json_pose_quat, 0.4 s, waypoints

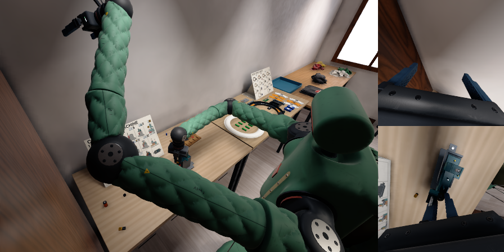R 651 -85 118, -1 0 -100, -98 -19 1, 19. L 1008 75 789, 87 18 -47, 7 -97 -24, 110. Base. Camera 297 570 950, 33 -73 -60, -89 -46 6
{"right": {"position": [0.651, -0.085, 0.118], "rotation": [0.003, 0.770, -0.638, -0.003], "gripper": 0.019}, "left": {"position": [1.008, 0.075, 0.789], "rotation": [0.121, -0.855, 0.030, -0.503], "gripper": 0.110}, "base": [0.000, 0.000, 0.000]}

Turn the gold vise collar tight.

{"right": {"position": [0.654, -0.085, 0.118], "rotation": [0.001, 0.627, -0.779, 0.001], "gripper": 0.008}, "left": {"position": [1.008, 0.076, 0.789], "rotation": [0.120, -0.856, 0.030, -0.503]}}
